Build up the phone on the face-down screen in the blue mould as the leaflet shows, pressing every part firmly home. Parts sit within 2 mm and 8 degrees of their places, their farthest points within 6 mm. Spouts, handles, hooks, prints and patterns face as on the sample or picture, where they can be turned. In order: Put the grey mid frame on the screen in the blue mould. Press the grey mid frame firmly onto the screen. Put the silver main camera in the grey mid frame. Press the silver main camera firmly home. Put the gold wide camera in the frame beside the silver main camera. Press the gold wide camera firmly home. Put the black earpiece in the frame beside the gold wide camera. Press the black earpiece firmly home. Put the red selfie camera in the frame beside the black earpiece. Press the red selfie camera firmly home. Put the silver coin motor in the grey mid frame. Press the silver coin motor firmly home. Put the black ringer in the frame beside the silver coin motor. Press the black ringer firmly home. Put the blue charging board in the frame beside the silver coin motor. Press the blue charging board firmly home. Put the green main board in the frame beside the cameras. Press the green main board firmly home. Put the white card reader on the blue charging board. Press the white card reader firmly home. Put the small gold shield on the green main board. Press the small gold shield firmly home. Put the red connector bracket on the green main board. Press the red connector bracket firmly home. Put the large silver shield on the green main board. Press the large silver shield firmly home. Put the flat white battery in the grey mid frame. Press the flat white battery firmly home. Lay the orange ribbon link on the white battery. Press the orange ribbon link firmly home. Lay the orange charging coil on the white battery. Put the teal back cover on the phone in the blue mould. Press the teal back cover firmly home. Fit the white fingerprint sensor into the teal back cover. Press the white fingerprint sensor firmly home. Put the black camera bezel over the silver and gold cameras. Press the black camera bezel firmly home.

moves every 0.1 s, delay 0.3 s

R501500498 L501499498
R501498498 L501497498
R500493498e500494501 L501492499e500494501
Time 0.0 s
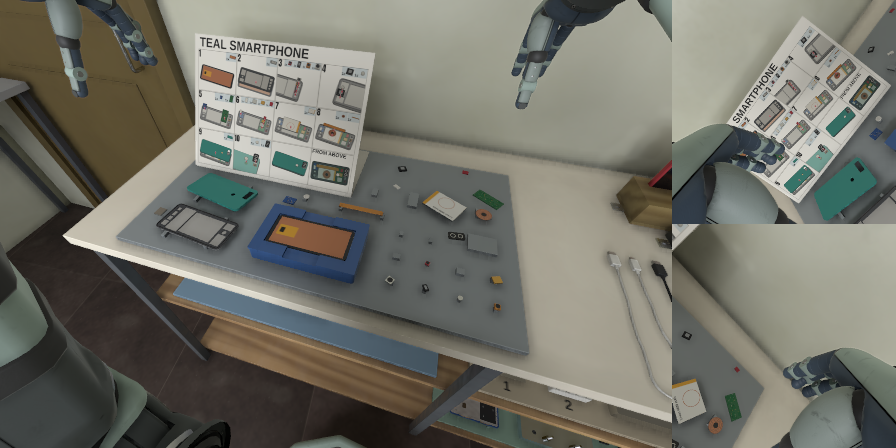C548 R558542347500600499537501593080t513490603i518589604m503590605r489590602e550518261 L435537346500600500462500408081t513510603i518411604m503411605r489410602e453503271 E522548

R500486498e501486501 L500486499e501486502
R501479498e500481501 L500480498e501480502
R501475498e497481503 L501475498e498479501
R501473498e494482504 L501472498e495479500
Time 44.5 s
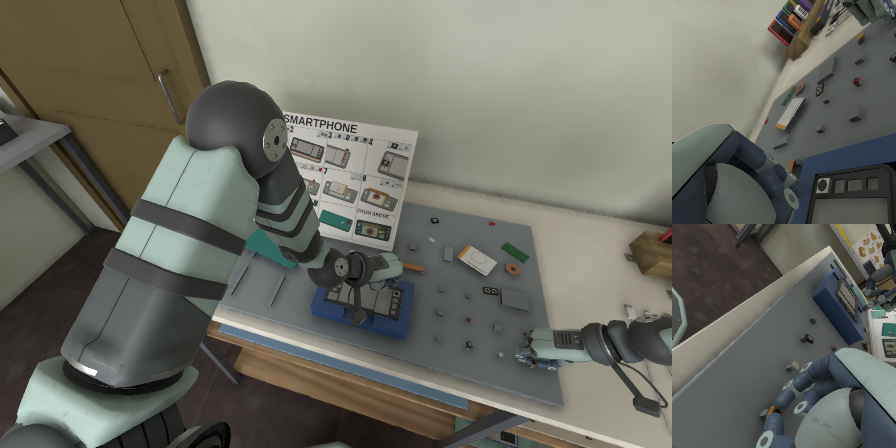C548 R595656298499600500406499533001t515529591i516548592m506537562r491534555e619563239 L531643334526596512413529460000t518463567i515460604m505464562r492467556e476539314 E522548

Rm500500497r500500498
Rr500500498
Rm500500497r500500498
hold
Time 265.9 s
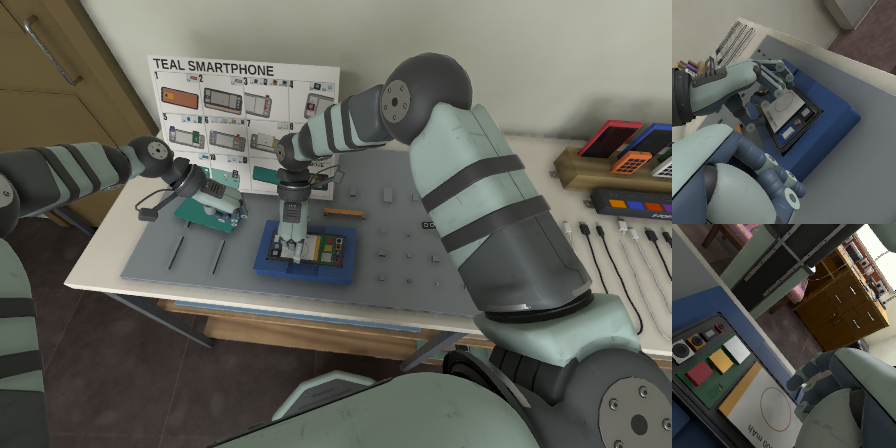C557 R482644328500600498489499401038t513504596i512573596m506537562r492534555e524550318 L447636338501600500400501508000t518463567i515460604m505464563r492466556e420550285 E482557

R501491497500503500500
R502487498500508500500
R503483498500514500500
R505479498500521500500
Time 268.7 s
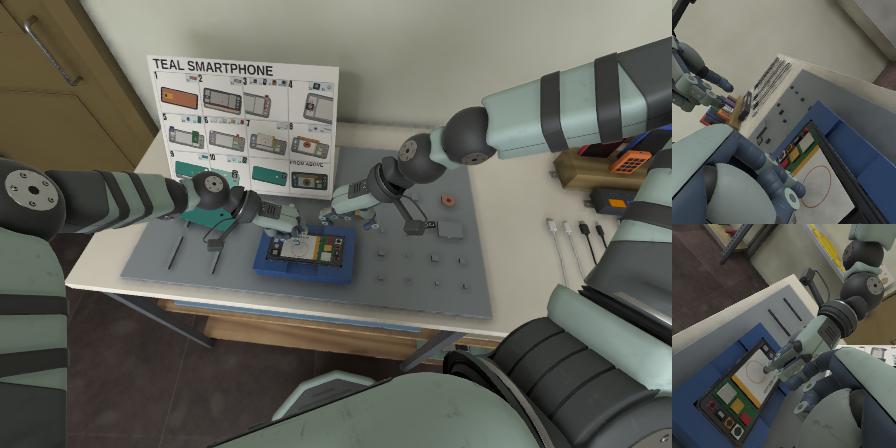C557 R506622325500600499401500510037t512506595i512573596m506537562r492534555e582529303 L480641329529596498405529508000t518463567i515460604m505464563r492466556e424556289 E482557

L500503499
L500506500
L499508500
L499508499
L499508498
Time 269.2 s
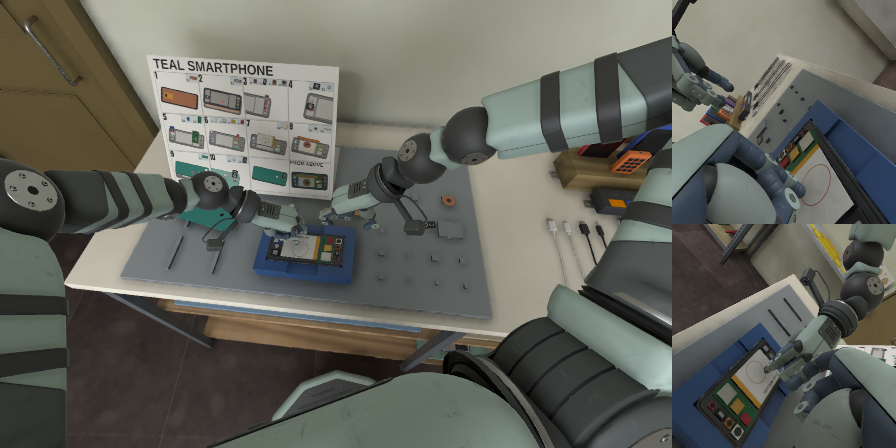C557 R506622325500600499401500510037t512506595i512573596m506537562r492534555e582529303 L479641330529596498405529508000t518463567i515460604m505464563r492466556e424556289 E482557

L499510498499500500500
L499512499
L498514499499500501500
L498516498i500498501
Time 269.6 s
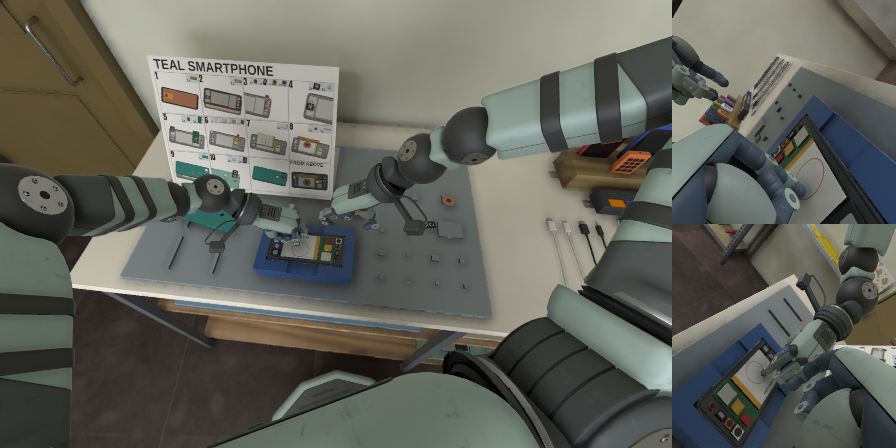C557 R506622325500600499401500510037t512506595i512573596m506537562r492534555e582529304 L479644330529596499405529508000t518463567i515460604m505464563r492466556e424558290 E482557

L498517498i500498501
Li500497501
L499517498
hold
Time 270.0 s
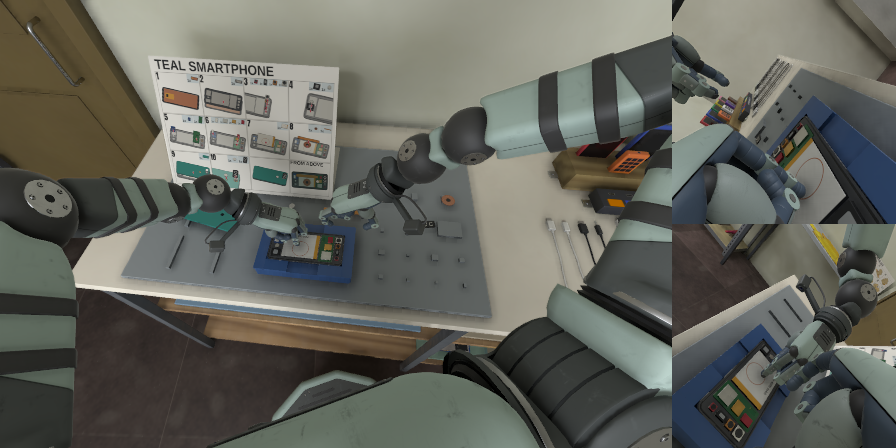C557 R506622326500600499401500510037t512506595i512573596m506537562r492534555e582530305 L479644331530595499405530509000t518463567i515460604m505464563r492466556e424560291 E482557

L500517498i499499500
L500516498
L500512498
L499507498i500499500
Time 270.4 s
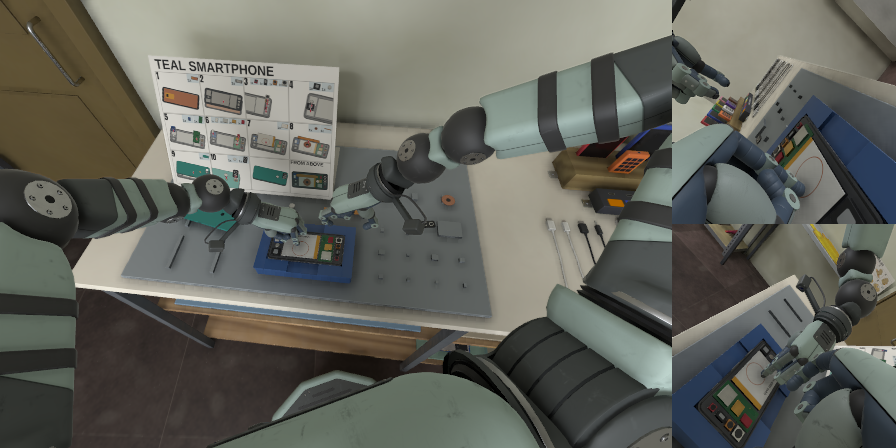C557 R506622326500600499401500510037t512506595i512573596m506537562r492534555e582530305 L479644331531595499405531509000t518463567i515459605m505464563r492466556e423560291 E482557

L500502498
L500496498
L500492499
L500489500
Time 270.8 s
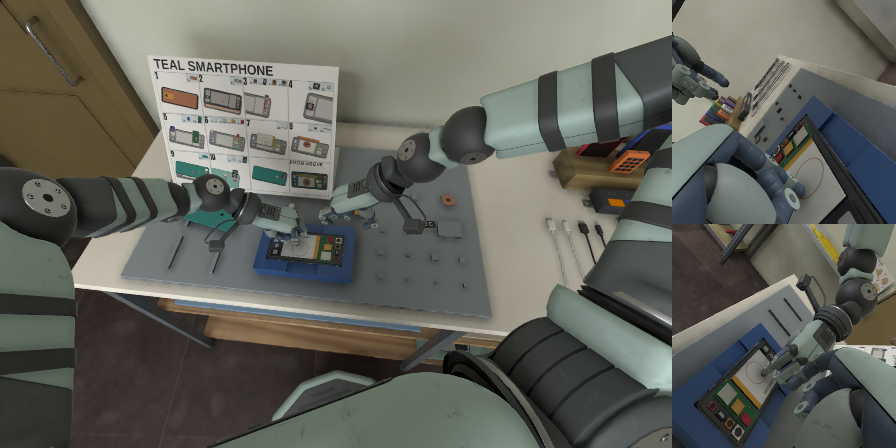C557 R506622326500600499401500510037t512506595i512573596m506537562r492534555e581530304 L479643331530595498405530508000t518463567i515460604m505464563r492466556e423560290 E482557

L500491503i500499500
L500494506
Li500499500
L500499501i499498501
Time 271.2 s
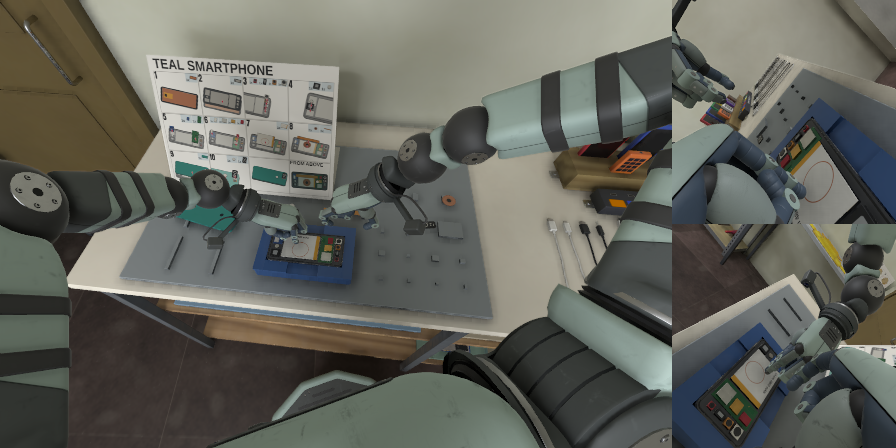C557 R506622325500600499401500510037t512506595i512573596m506537562r492534555e582529303 L480640330529596498405529508000t518463567i515462604m505464563r492466556e424557289 E482557

hold
Li500499501
R500499499501501500500t500501498i500499498 L499498497i500499501
R500498503500504500500t500505496i500495495 L497493496501500502500
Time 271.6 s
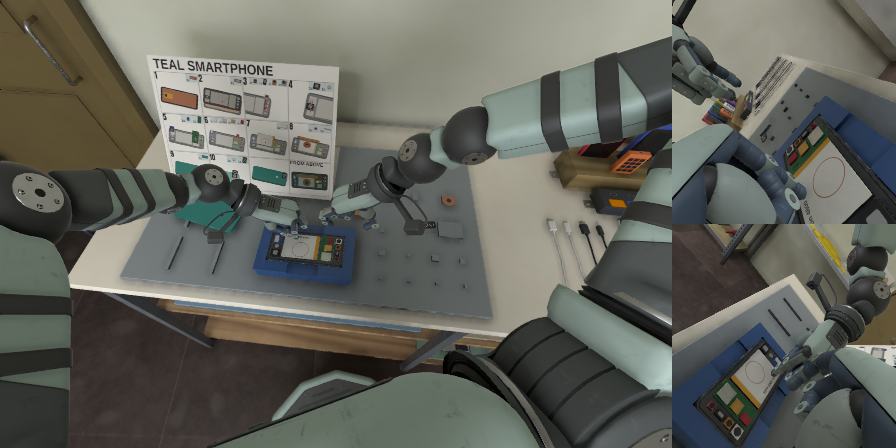C557 R506622325500600499401500510037t512506595i512573596m506537562r492534555e582529303 L480640332529596498405529508000t518463568i515462604m505464563r492466556e424557289 E482557

R500498509500509500500t501508496i501492496 L494488494501500505500
R500502515500515500500t501510498i501491498 L488487488501501509500
R500506519500519500500t501510499i501490499 L482489483501502512500
R500509522500524500500t501511500i501490500 L479493481501502513500
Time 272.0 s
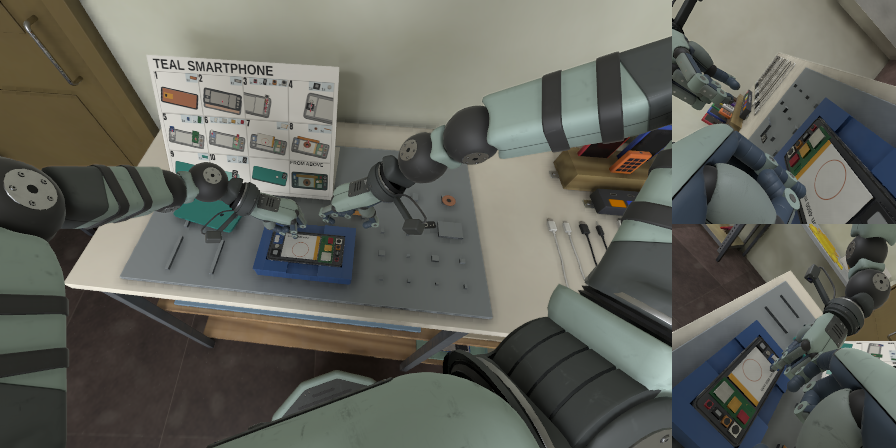C557 R506621327500600499401500514032t513509592i512570593m506537562r492534555e582529303 L479638332527596498404527508000t518463567i515461604m505464563r492466556e424555289 E482557

R499511523500528500500i501495500 L479496481501501512500
R499513522500529499500i501495500e481504513 L482500484501501509500
R499514521501529499500t501504500i501496500 L486503488500501507500
R500515520501529500500t499495499i500497499 L492503493
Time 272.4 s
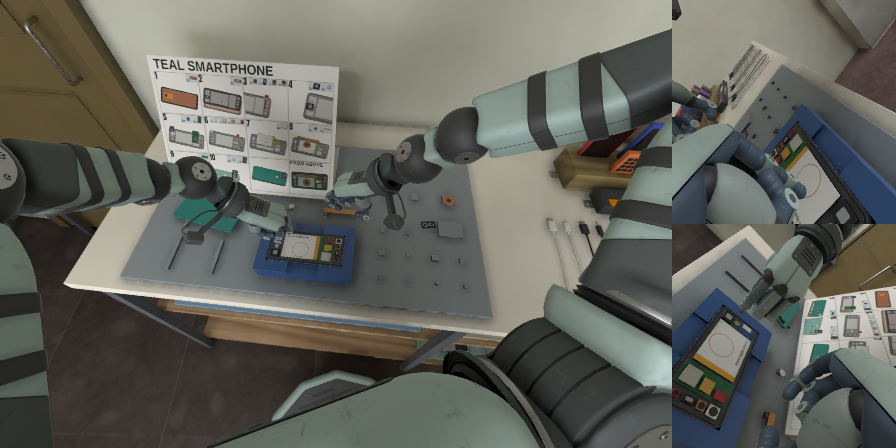C557 R506625336500600499410500544013t514521591i514558592m506537562r492534555e579530305 L471634325510600500401510511000t518463567i515461604m505464563r492466556e428542285 E482557

R500516518500529500500t500498498i501494498m500500498r500500498
R500517516500529500500t500499500i500499500m500500501r499500500
R499519515501529500500t501503501
R499521513501529500500t500503501r500500501
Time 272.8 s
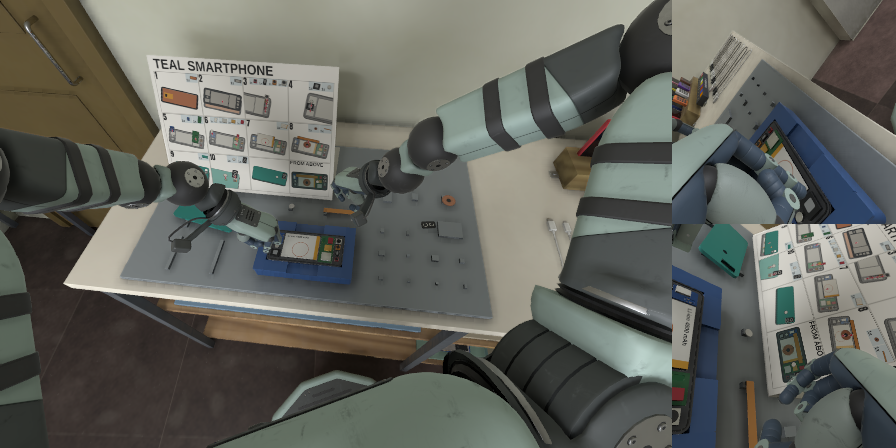C557 R506631345500600499437501578010t514523591i515553591m506537562r492534555e570531310 L466635321502600500401502512000t518463567i515461604m505464563r492466556e431536283 E482557

R500523512500529500500t500502499i500498499m500500499
R500523509500527500500t500501499i500501500m499500500
R500523506500523500500t500501500
R500519503500518500500i500501501
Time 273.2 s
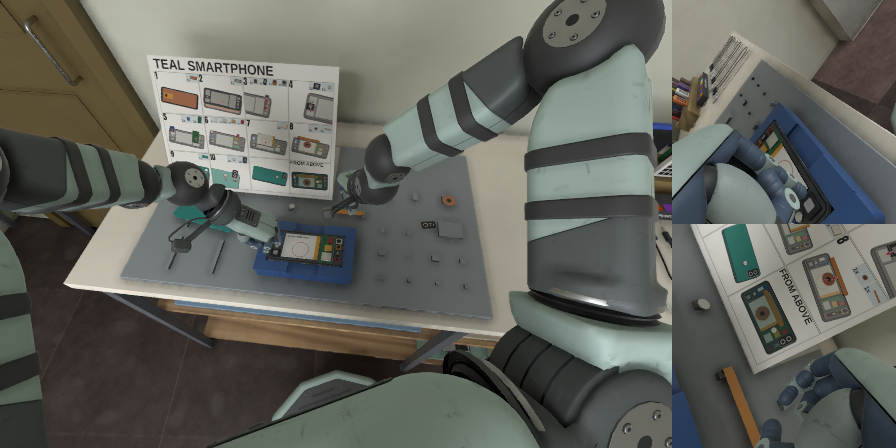C557 R506640352500600500476500597007t514525591i515552591m506537563r491534555e553534316 L466635321502600500401502512000t518463567i515461604m505464563r492466556e431536283 E482557

R500515501501513500500
R500508500501507500500
R500502499
hold
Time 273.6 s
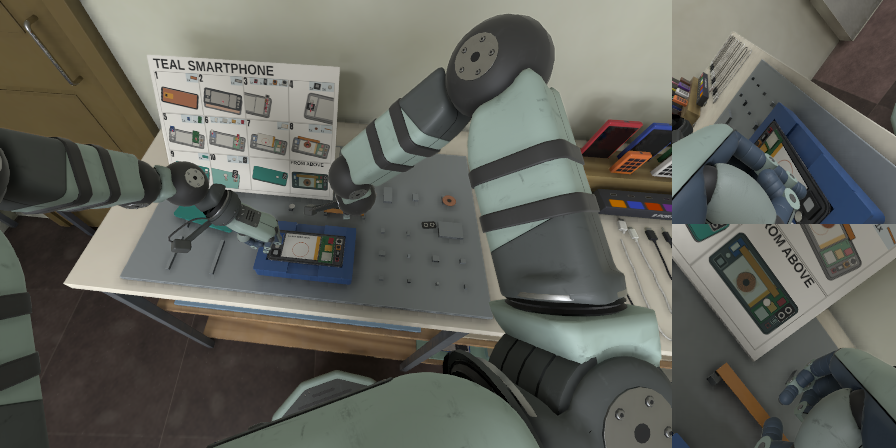C557 R507648355500600499505501600006t514526591i515553592m505537562r492534555e539542319 L466635321502600500401502512000t518463567i515461604m505464563r492466556e432536283 E482557

hold
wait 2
R499502500
R499504501500501499500
R499505500
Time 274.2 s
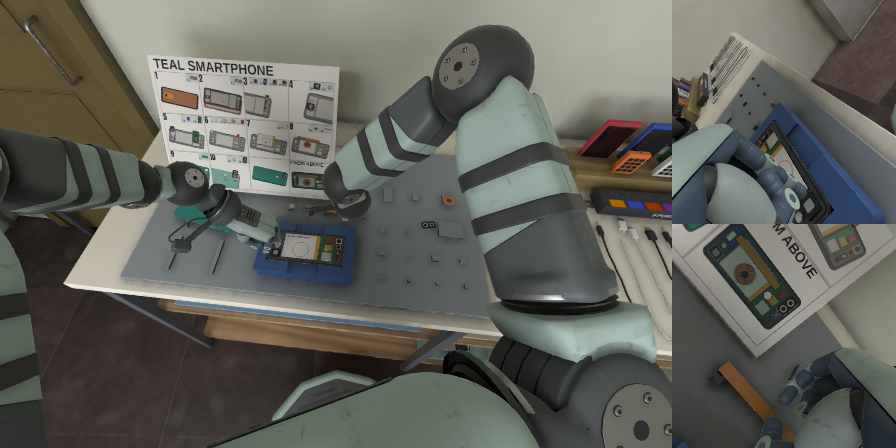C557 R506651355500600500511500599006t514526591i515553592m505536563r492534555e536544320 L466635321502600500401502512000t518463567i515461604m505464563r492466556e431536283 E482557

R499503500
R500502499
hold
R501500499
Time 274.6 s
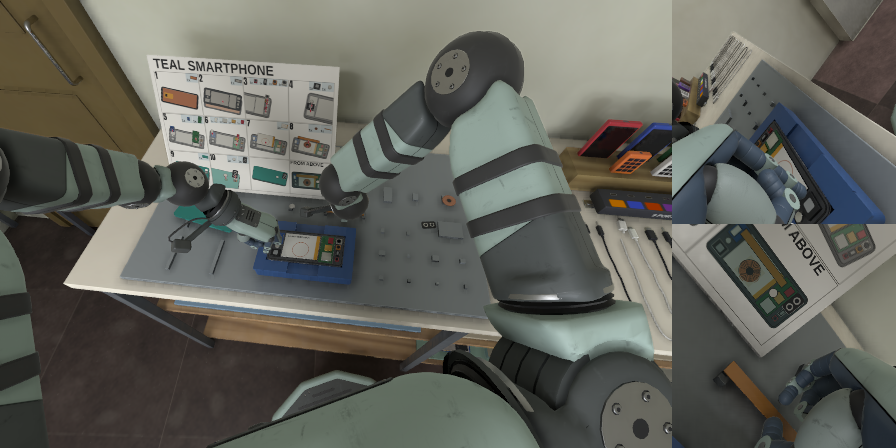C557 R506653355501600500512500599006t514526591i515553592m505536563r492534555e535546320 L466635321502600500401502512000t518463567i515461604m505464563r492466556e431536283 E482557

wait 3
Rt500503500i500496500
Rt500505500i500495500
Ri500495500
Rt500503500i501494500
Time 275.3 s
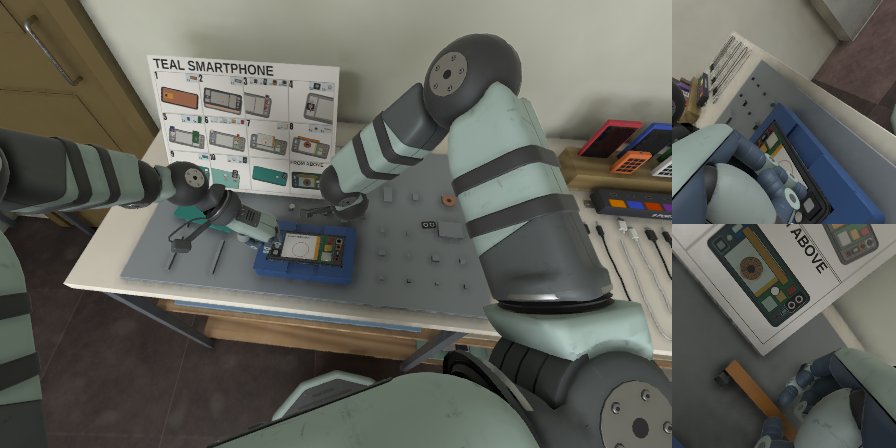C557 R506653355501600500512500599006t514526591i515553592m505536563r492534555e535546320 L466635321502600500401502512000t518463567i515461604m505464563r492466556e431536283 E482557

Rt500499499i500498499
Rt501502497i501496497m501500498r500500498
Rm501500497
Rt501505498i501496498r500500497
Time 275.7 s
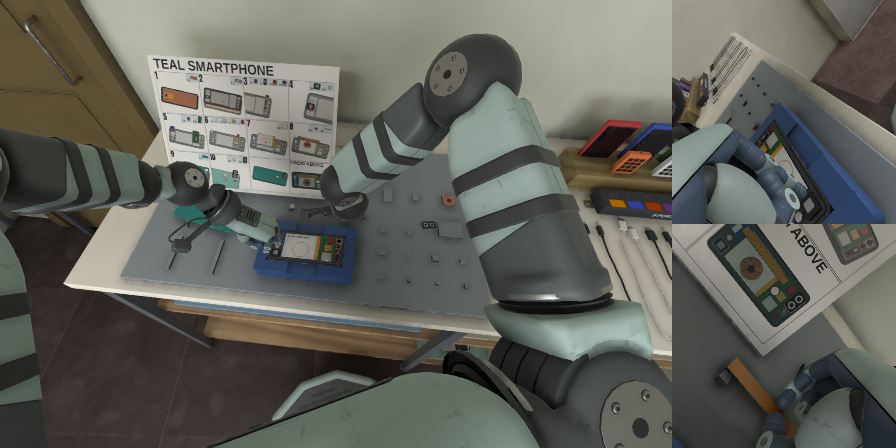C557 R506653355501600500512500599001t514529591i515549593m505536562r492534555e535546320 L466635321502600500401502512000t518463567i515461604m505464563r492466556e431536283 E482557

Rm500500497
Rr500500498
Rt500504498m500500497r500500498
R500497499 L497498501501499500500
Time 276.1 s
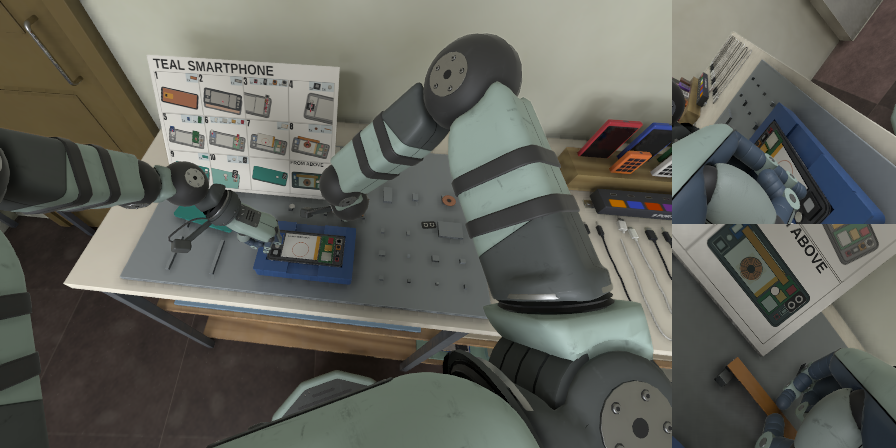C557 R506653355501600500512500599001t515528590i516548592m506536560r492534553e535546320 L466635321502600500401502512000t518463567i515461604m505464563r492466556e431536283 E482557

R500494499m500500497r500500498 L492495505501498500500
R498489497 L483493512500495500500
R495485494 L473495520500492501500
R488484488m500501499r500501499 L467499523500490501500
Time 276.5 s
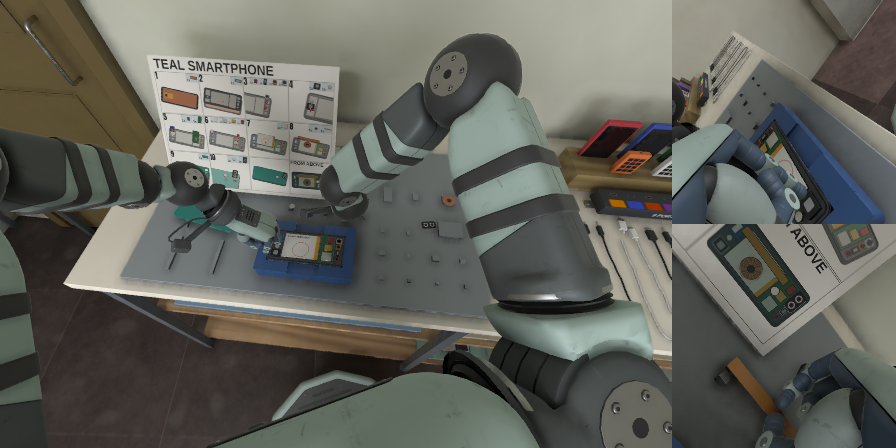C557 R506653355501600500512500599001t515529590i516548592m506536557r492534551e535546320 L466635321502600500401502511000t518463567i515461604m505464563r492466556e431536283 E482557

R480484480 L466502524500490500500
R473487473 L471504520500491500500
R468490468e472498490 L479506514501494500500
R468495467e471502490 L489505507501497500500
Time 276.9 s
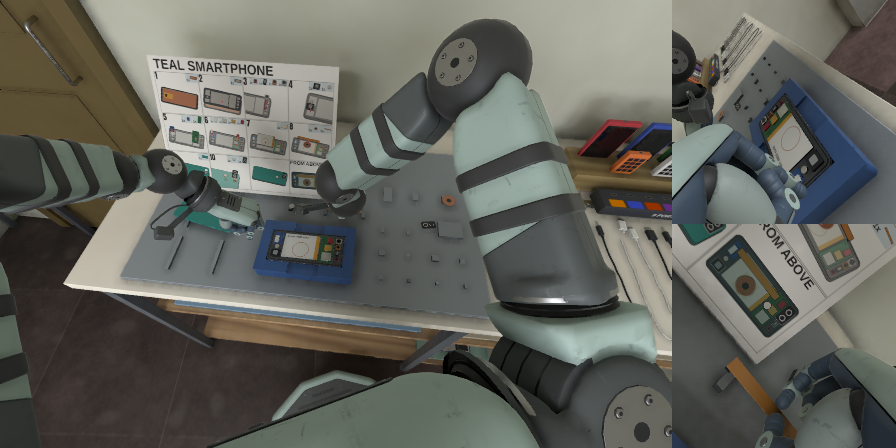C557 R503647353501600500512500599001t515529590i516548592m506537554r492534549e534542318 L455633330501600500400501501000t518463567i515461604m505464563r492466556e425539282 E482557

R472499470e471504489 L497503502
R477503476 L501500500
R484506484
R491505491
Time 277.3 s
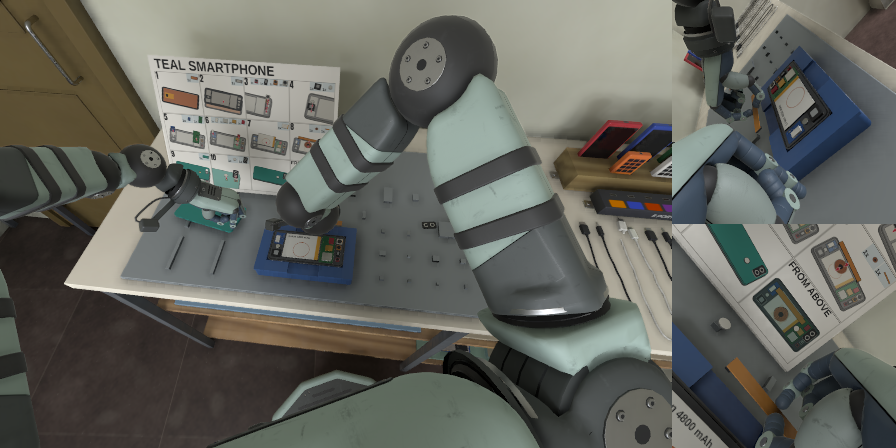C557 R491643341501600500512500599001t515529590i516548592m506537554r492535549e523540313 L446636337502600501400502491000t518463567i515461604m505464563r492466556e420545283 E482557

R497503496499500500500
hold
hold
hold
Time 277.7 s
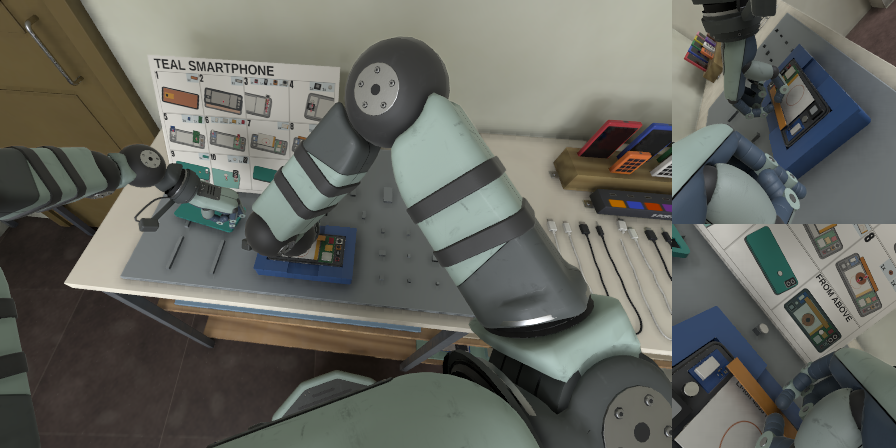C557 R483645334502600500512499599001t515529590i516548592m506537554r492535549e514542310 L446636337502600501400502491000t518463567i515461604m505464563r492466556e420545283 E482557

hold
R501499499
L502499499
hold
hold
